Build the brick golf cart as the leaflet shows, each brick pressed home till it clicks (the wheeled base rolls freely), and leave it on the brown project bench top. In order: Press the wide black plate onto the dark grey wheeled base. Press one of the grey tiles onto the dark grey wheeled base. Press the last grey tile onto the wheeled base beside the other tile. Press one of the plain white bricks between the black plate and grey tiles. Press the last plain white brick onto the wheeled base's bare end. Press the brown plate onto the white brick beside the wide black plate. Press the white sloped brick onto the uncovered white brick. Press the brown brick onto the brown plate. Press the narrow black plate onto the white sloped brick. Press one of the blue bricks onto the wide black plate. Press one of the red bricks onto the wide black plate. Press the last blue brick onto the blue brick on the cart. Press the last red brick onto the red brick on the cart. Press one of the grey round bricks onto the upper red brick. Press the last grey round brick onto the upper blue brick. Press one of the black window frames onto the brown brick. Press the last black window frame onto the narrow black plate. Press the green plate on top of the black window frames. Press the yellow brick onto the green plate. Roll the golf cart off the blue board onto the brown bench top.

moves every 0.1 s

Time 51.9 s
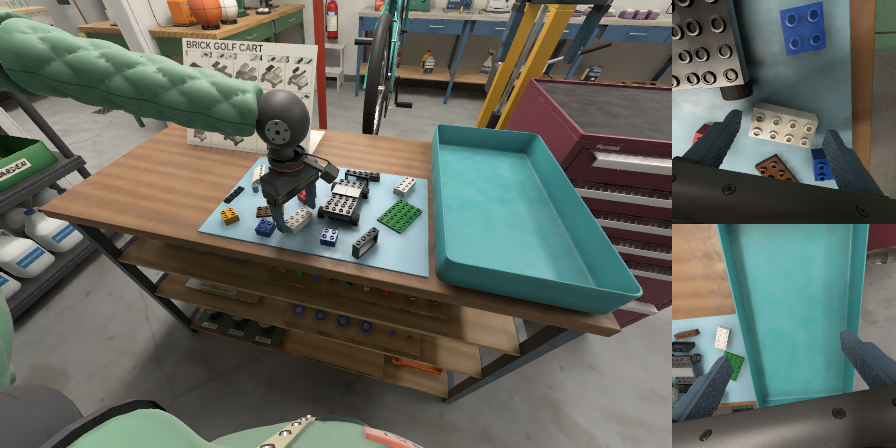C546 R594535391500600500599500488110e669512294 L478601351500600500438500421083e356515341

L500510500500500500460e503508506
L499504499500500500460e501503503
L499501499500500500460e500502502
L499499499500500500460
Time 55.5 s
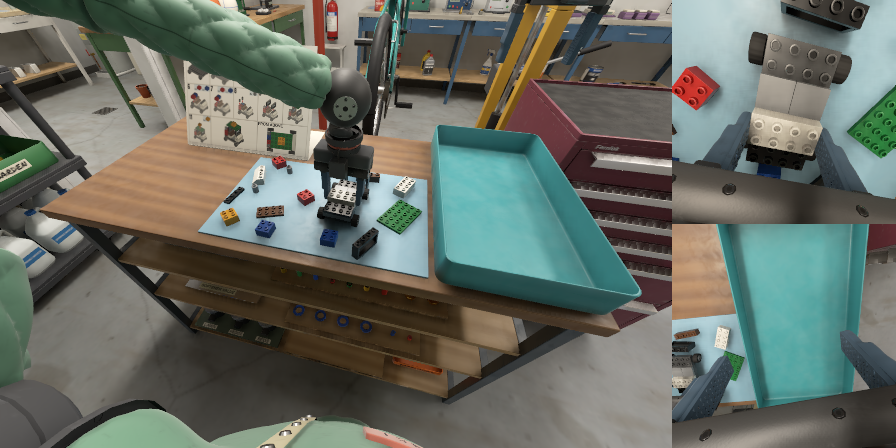C546 R594536391500600500599500488110e669512294 L503596361500600500595500468063e387494351

L499501499500499500500e504501502
L499500499
hold
hold
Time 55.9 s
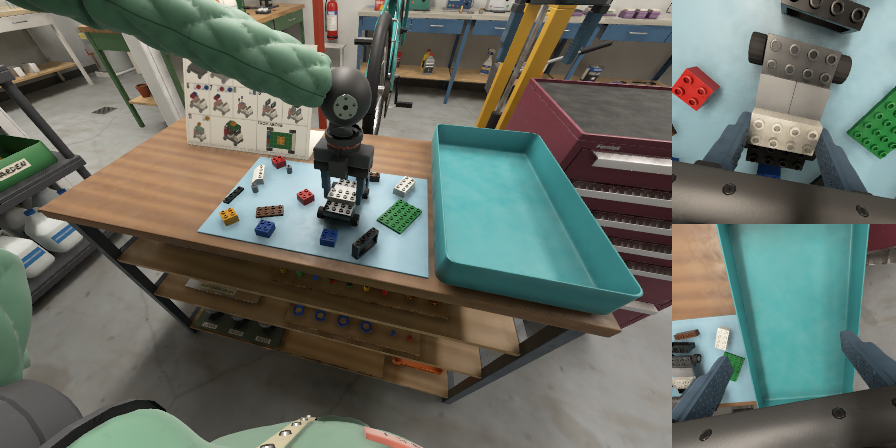C546 R594536391500600500599500489110e669512294 L503596361500600500595500469063e387493350

hold
hold
hold
hold
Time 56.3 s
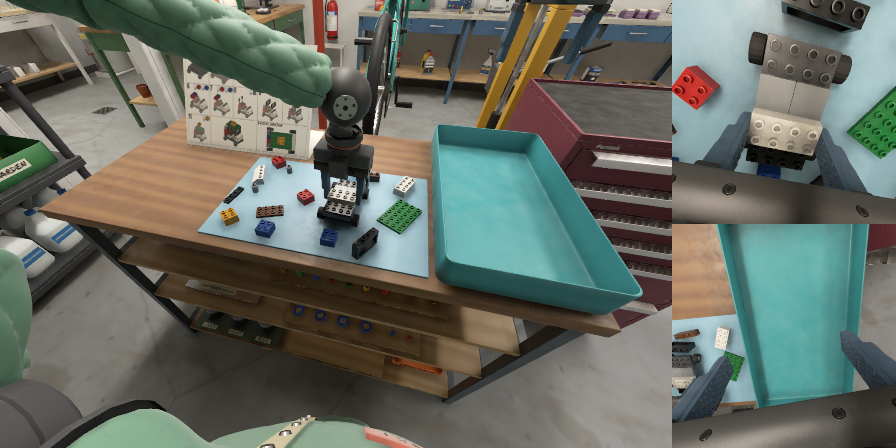C546 R594536391500600500599500489110e669512294 L503596361500600500595500469063e387493350

L499500499500500500510
hold
hold
hold
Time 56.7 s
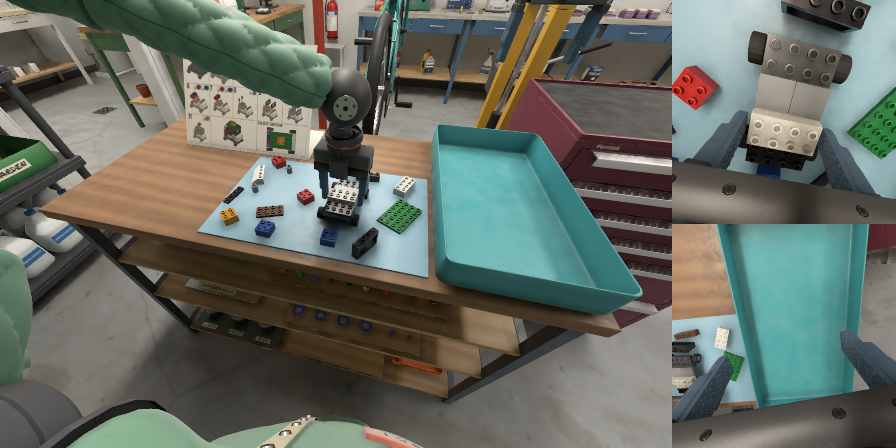C546 R594536391500600500599500488110e669512294 L503596361500600500595500469073e387493350

L499496499
L499485499
L500476500500499500500
L507478503500493500500
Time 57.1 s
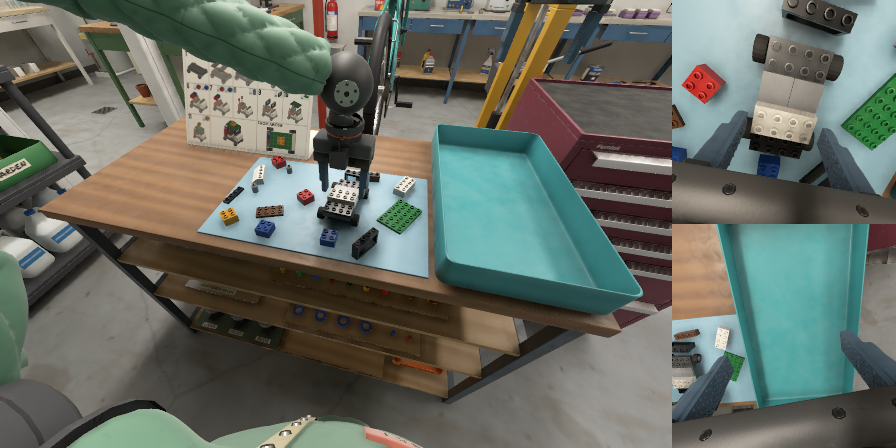C546 R594536391500600500599500489110e669512294 L504590361500600500596500471073e386491348

L516487508500485500505e521492505
L527492515500476500500e535489509
L535493519500469500500e544489511
L539495520500466500500e547491511
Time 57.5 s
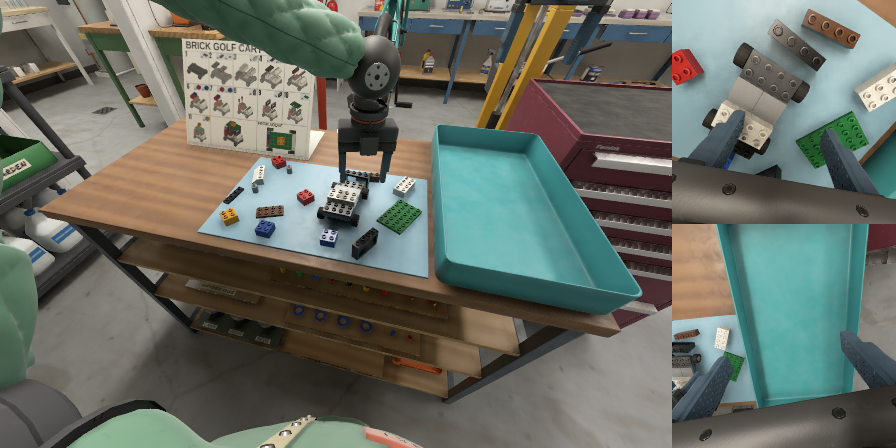C546 R594536391500600500599500488110e669512294 L516587368500600499600501508078e398486350

L539497519501465500500e548493510
L538503519501465500500e550495510
L537509520501465499500e551499511
L537513519501467499500e550503511
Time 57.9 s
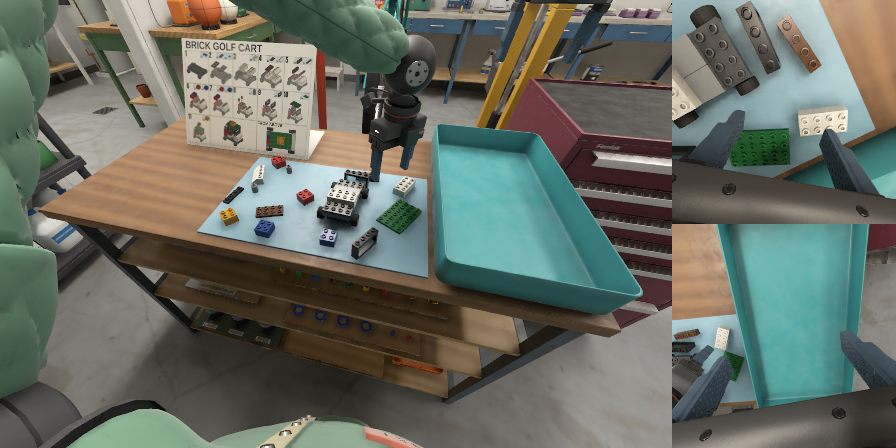C546 R593536391500600500599500489110e668511294 L533590377500600500582500557078e418481353

L534514517500470499500e547506510
L525516513500477499500e537509510
L513514508501486500500
L505508503501494500500
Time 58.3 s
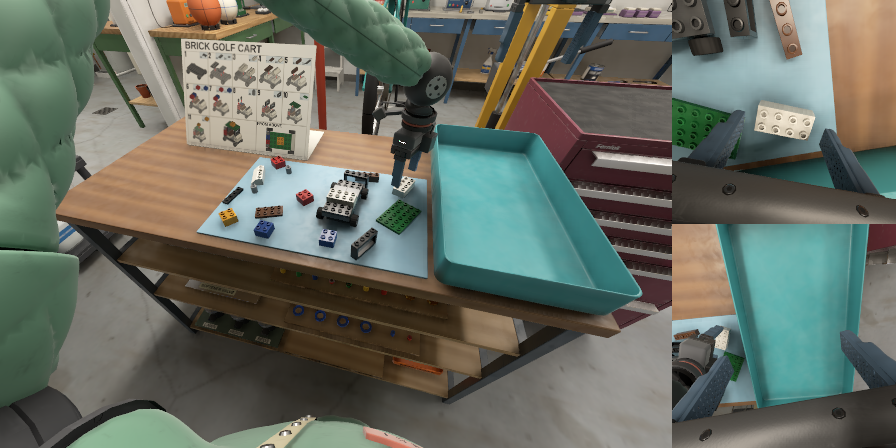C547 R593536390500600500599500488110e668511294 L542597382499600500562501579078e432482355

hold
hold
hold
L499499499500500500506
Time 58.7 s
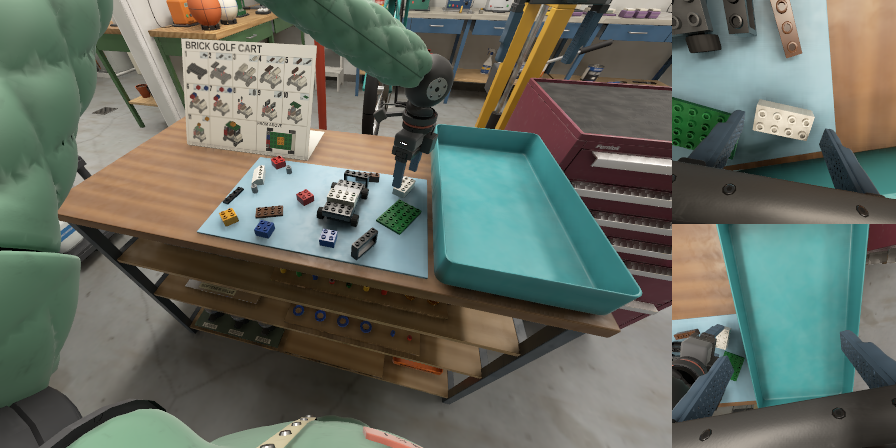C546 R593536390500600500599500489110e668511294 L543597382500600500562500579078e433482355

hold
hold
hold
L499501499
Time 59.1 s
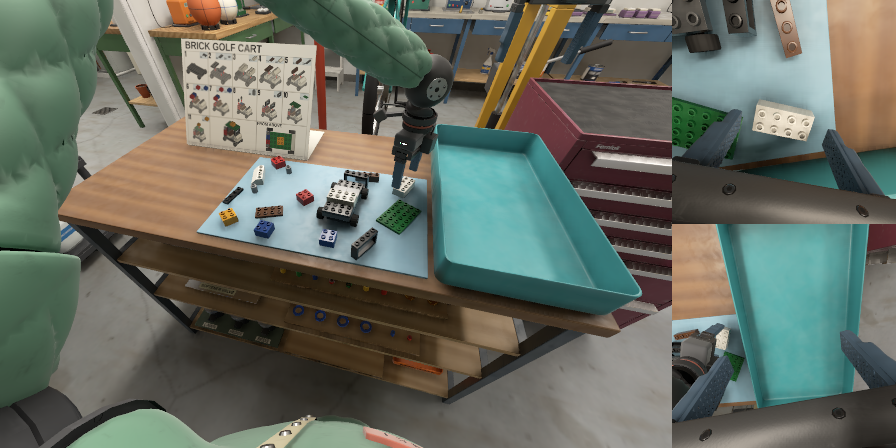C547 R593536390500600500599500488110e668511294 L543597382500600500562500579084e433482355

L499511499
L498520499
L498517499
L499509499500500499460
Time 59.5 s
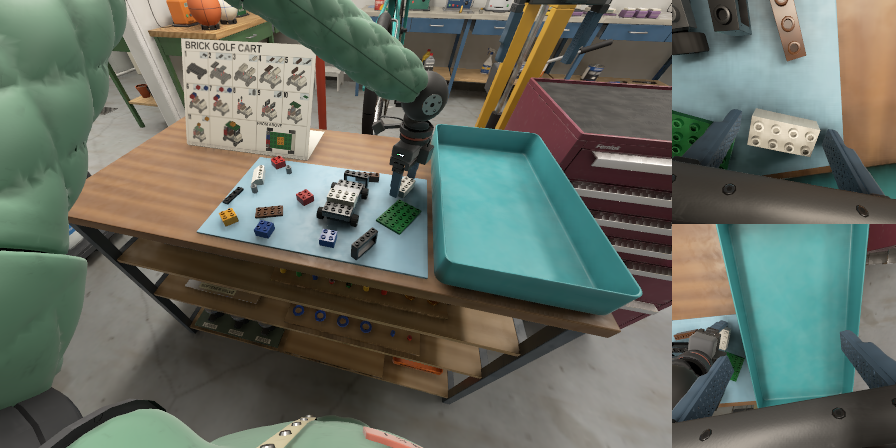C547 R593536391500600500599500488110e668511294 L543604382500600500562501579084e435486357

L499502499500500499460
L499500499500500500460
L499499499501500500460
L499497499501500500490
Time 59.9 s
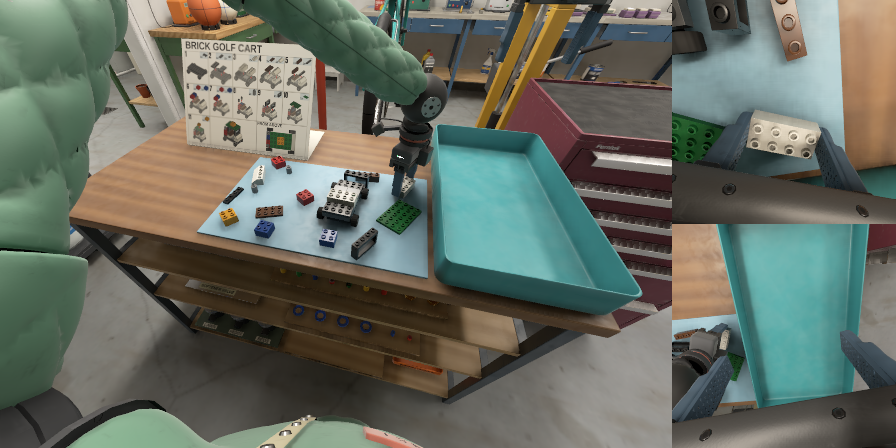C546 R593536390500600500599500489110e668511294 L543604382500600500562500579063e435486358

L499492499500500500490
L498486499500501500490e500501500
L492478498500507500500e491498498
L484472497500514500500e481499498
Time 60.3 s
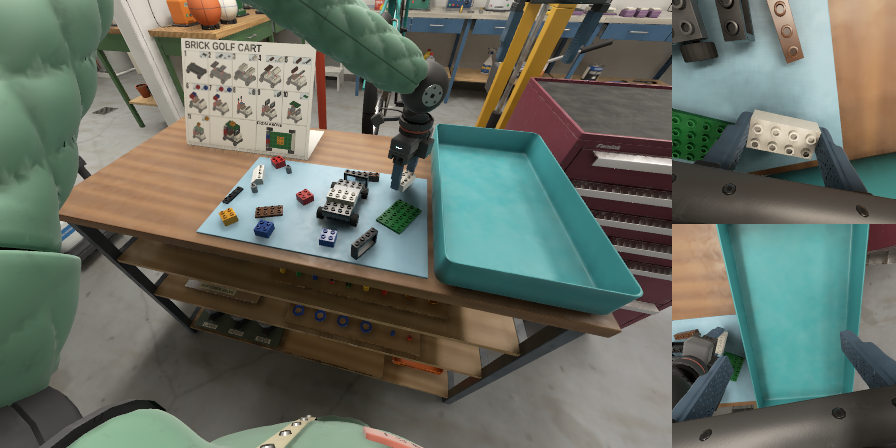C547 R593536390500600500599500488110e668511294 L541598381500600500567500574063e432483356

L475469496500524500500e468503499
L468473495500532500500e461508500
L465483495499534500500e461513502
L465493495499534500500e464517503
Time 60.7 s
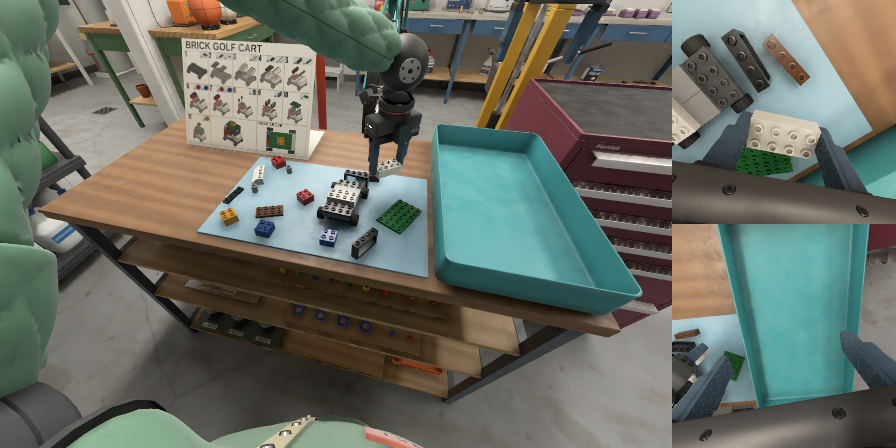C546 R593535391500600500599500489110e668511294 L528589380500600500593500536063e415484354

L466499494500535500500e465520503
L466501494500535501500e466521503
L467503494500533501500e468521502
L470504495500530500500e471520501
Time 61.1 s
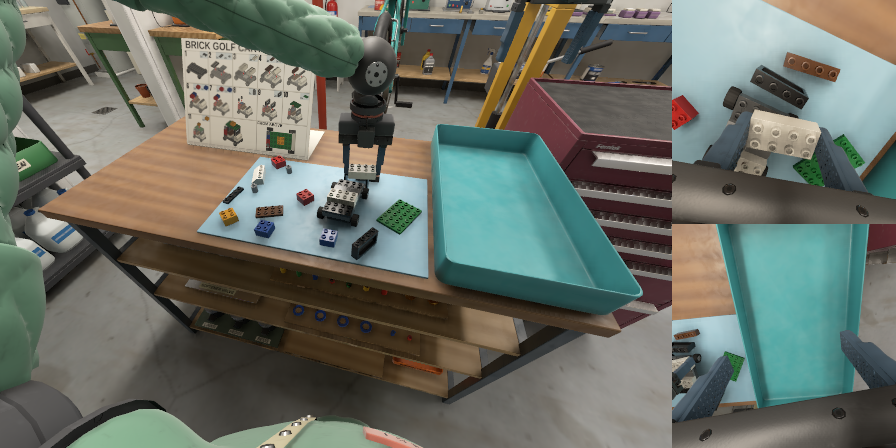C546 R594536390500600500599500489110e669511294 L514590378500600500599500486063e399490353

L477506496500522500500e480517502
L486507497500514500500e490513504
L493508498
L498505499
